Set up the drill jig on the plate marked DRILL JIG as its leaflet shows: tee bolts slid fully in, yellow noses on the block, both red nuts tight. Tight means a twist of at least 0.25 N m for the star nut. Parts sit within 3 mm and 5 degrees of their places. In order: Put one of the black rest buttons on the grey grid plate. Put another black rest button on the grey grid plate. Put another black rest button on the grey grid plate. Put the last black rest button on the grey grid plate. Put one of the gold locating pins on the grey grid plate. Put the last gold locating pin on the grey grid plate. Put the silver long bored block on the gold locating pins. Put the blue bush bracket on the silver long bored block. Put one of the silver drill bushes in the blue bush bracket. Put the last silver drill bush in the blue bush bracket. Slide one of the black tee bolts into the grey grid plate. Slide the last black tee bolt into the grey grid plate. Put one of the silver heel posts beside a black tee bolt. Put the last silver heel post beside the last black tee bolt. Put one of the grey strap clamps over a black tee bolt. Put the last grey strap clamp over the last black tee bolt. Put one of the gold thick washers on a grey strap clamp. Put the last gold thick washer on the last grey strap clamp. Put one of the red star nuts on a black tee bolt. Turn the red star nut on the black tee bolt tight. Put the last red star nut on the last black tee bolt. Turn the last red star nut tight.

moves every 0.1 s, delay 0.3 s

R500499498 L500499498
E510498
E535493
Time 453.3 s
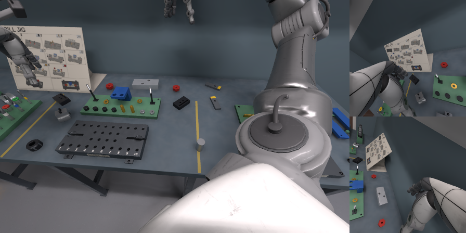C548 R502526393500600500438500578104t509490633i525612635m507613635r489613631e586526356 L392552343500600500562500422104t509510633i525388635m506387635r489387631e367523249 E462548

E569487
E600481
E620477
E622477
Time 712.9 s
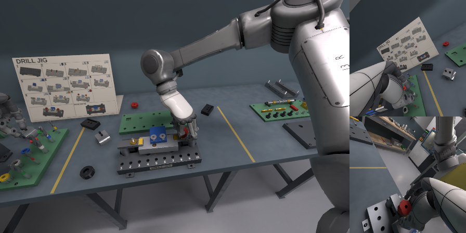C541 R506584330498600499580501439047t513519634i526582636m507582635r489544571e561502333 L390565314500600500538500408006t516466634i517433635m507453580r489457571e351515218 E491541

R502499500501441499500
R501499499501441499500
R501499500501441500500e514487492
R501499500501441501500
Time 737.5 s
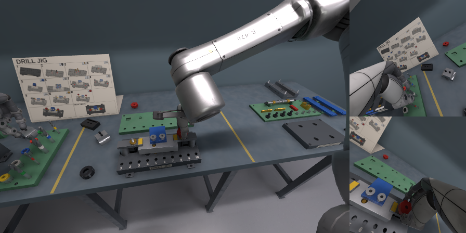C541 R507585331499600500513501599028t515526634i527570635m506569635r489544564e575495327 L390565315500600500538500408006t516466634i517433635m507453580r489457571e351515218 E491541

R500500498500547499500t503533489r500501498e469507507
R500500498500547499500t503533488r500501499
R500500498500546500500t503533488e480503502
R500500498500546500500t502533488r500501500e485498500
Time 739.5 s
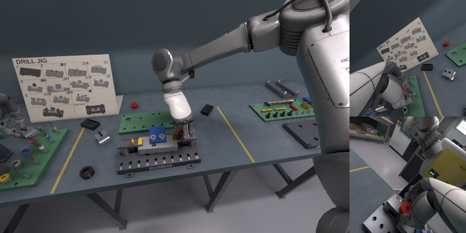C541 R507585330500600500534500406027t515526634i527567635m507571635r489547560e570505334 L390565314500600500538500408006t516466634i517433635m507453580r489457571e351515218 E491541

R495500499501523501500t502533488m499480491
R496499499500530501500t502532489
R497499499500533501500t502532489i494485495m499480492
R500499499500532500500t502532489i495482494m499484494
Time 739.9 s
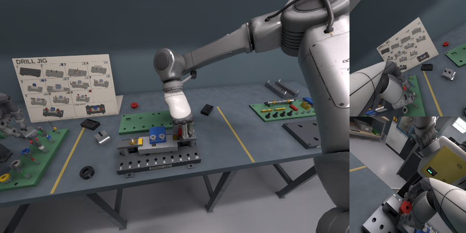C541 R506585330500600500525500403027t515526633i528568635m507571635r489547560e571505333 L390565314500600500538500408006t516466634i517433635m507453580r489457571e351515218 E491541

R501499500500527501500t503532489m499485494e521497492
R503499500500520501500t503533489i495481493m500488495
R505499498501511501500t502532488i497480492m500494497
Rt502532489
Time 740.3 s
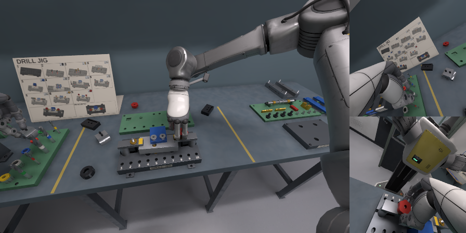C541 R505585330501600500483500401026t515526633i528570635m507566634r489547560e581505331 L390565314500600500538500408006t516466634i517433635m507453580r489457571e351515218 E491541

R506499497500501500500t502532489i497480493
Rt502532489m499495498
R502499498500500500500t502532489
Rt502532489
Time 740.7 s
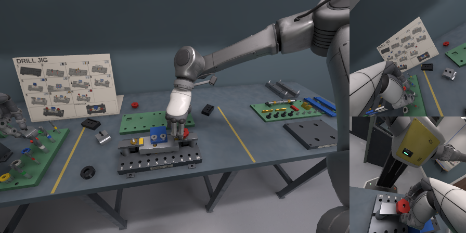C541 R505585330499600501465500406022t515528633i527570635m507561633r489547560e586504329 L390565314500600500538500408006t516466634i517433635m507453580r489457571e352515218 E491541

R503499498t502531488
Rt502531488i497479492m500496498
R501499499t502531488
Rt501530489
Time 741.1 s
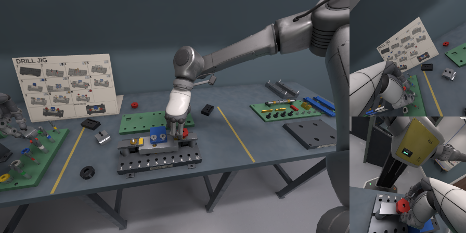C541 R504585331499600500465500406021t515529634i526571635m506561633r489547560e585504329 L390565314500600500538500408006t516466634i517433635m507453580r489457571e351515218 E491541

Rt501530489m500497499
R502499498t501529489i495478492
R501499499500500500500t501530489
Rt501530489
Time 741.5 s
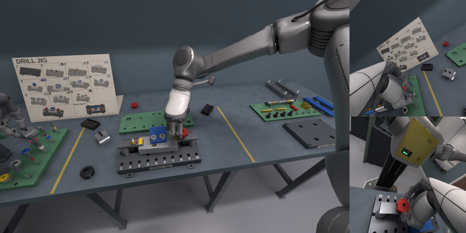C541 R504585331500600500465500406020t515529633i527571635m506561633r489547560e584504330 L390565314500600500538500408006t516466634i517433635m507453580r489457571e351515218 E491541

Rt501529489
Rt501529489m500498499
Rt500529489
Rt500517495i499487496m500499499
Rt500501500i500499500m500499500
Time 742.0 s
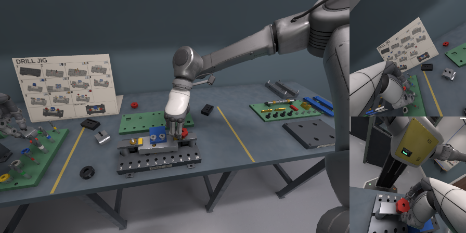C541 R503585331500600500465500406021t515529633i526571635m507561633r489547560e584505330 L390565314500600500538500408006t516466634i517433635m507453580r489457571e351515218 E491541

Rt500499500i500501500m500501500
hold
Rt500500499i499501500m500502500
hold
Rt499497500i500504500m500504501
Rt499493501i500507500m500513502r500498505
Rt498489501i500510500m500517502r500497507
Rt499493501m500515501r500497507
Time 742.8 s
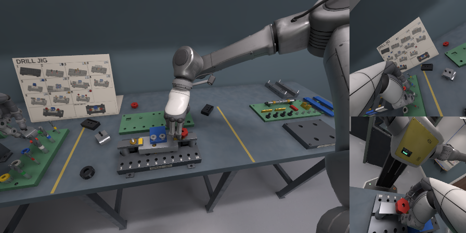C541 R503585331500600500465500406025t515527633i525573636m507563633r489547560e584504330 L390565314500600500538500408006t516466634i517433635m507453580r489457571e351515218 E491541

Rt500498500i500503499m500509500r500499506
Ri501500500m500504500
Rr500500503
hold
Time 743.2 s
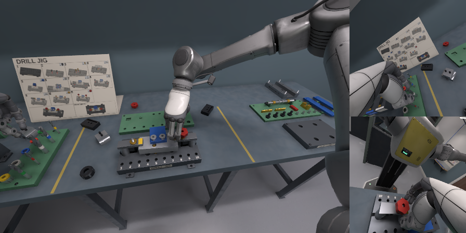C541 R503585331500600500465500407049t513517634i525583636m507581635r489544567e584504330 L390565314500600500538500408006t516466634i517433635m507453580r489457571e351515218 E491541

hold
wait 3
R503495498
R506486497
R505480497500495500500
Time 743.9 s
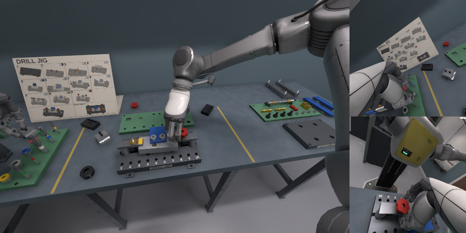C541 R503585331500600500465500407048t513518634i526583636m507583635r489543571e584504330 L390565314500600500538500408006t516466634i517433635m507453580r489457571e351515218 E491541

R500480500500486500500
R494485504500478500500
R488491508500473500500
R486495509500470499500
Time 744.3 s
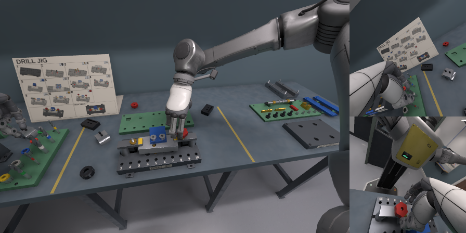C541 R504578331499600500473500404048t513518634i526583636m507583635r489543571e583502329 L390565314500600500538500408006t516466634i517433635m507453580r489457571e351515218 E491541

R485497509500470499500e456502509
R486498508501470499500
R486498508501470500500
R486499509501470500500
